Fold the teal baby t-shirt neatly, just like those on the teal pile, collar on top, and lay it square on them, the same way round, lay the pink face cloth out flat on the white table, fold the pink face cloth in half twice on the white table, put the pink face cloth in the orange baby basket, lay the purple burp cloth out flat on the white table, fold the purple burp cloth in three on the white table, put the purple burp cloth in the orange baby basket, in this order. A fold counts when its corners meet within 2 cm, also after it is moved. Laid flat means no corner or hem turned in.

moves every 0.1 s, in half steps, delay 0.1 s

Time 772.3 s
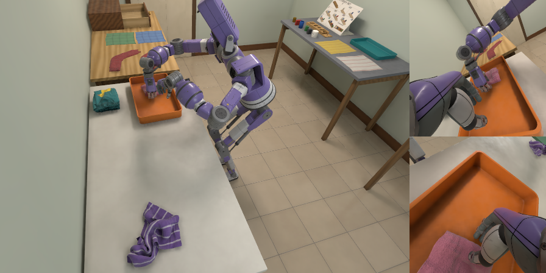C546 R430749591487591539527541413028t515525624i521568625m504568625r488569621e469692652 L460710538490599514557517420030t515476625i521431625m504430626r488430621e532693469

R507494478495500497500
R506490476492500497500
R507482474486502496500
R507474474480504494500
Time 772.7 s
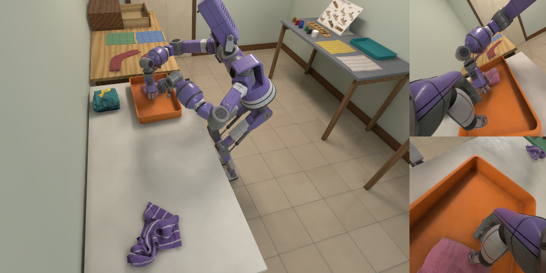C546 R431748587489593536528537411028t515525624i521568625m504568625r488569621e469693650 L460710538490599514557517420030t515476625i521431625m504430626r488430621e532693469

R505470484478504493500
R502470497480504494500
R501472506480508494500e509494530
R501472510480510494500
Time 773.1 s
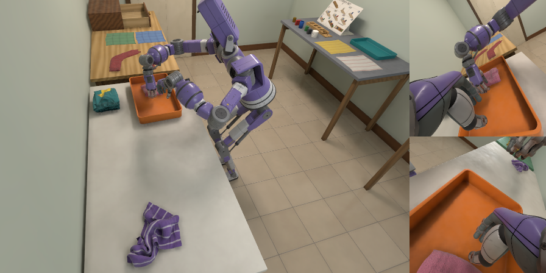C546 R432743583494597522527523406028t515525624i521568625m504568625r488569621e469693653 L460710538490599514557517420030t515476625i521431625m504430626r488430621e532693470

R500472514480510494500
R501474517482512495500
R502478518481514497500
R503480521481514497500
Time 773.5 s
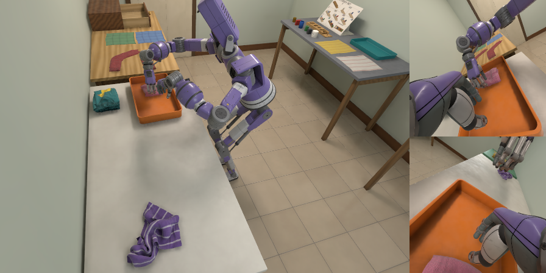C546 R433737586499600509520509402028t515525624i521568625m504568625r488569621e472692660 L460710538490599514557517420030t515476625i521431625m504430626r488430621e532692469

R503486521482512498500
R503488521482514498500
R504492524483514496500
R504494527482514498500
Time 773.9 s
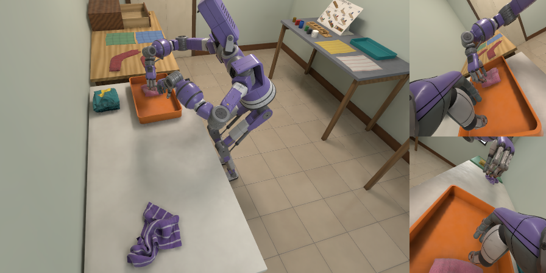C546 R433734589500600495510495401028t515525624i521568625m504568625r488569621e477693669 L460710538490599514557517420030t515476625i521431625m504430626r488430621e532693469

R504494531484514499500
R504496534484514499500
R503496535484514499500
R504496538486516500500
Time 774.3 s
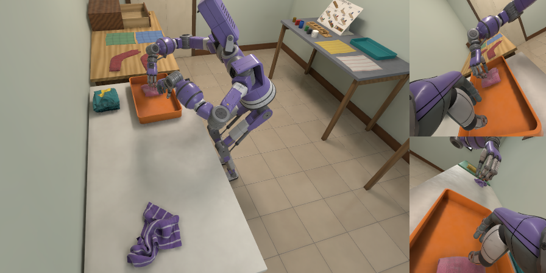C546 R434732595500599483500483401028t515525624i521568625m504568625r488569621e484694677 L460710538490599514557517420030t515476625i521431625m504430626r488430621e532692469

R504496541484516502500
R504498541484516502500
R504500541487516501500
R504500538490514501500
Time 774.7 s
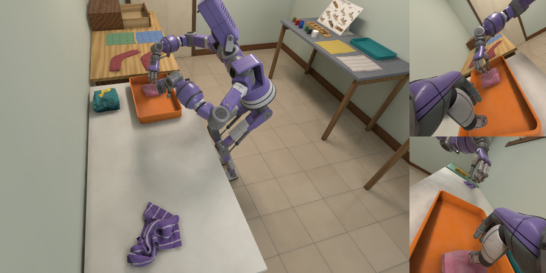C546 R435731603497596473489472405028t515525624i521568625m504568625r488569621e492693686 L460710538490599514557517420030t515476625i521431625m504430626r488430621e532693469

R503500528490510501500
R501502520493508500500
R501502510497504501500
hold
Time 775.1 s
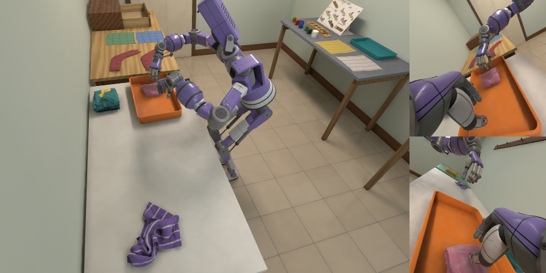C546 R435731609494594467481466408028t515525624i521568625m504568625r488569621e499690692 L460710538490599514557517420030t515476625i521431625m504430626r488430621e532693469

R500500500
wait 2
R499500504
R498500511
R495502518503500499500
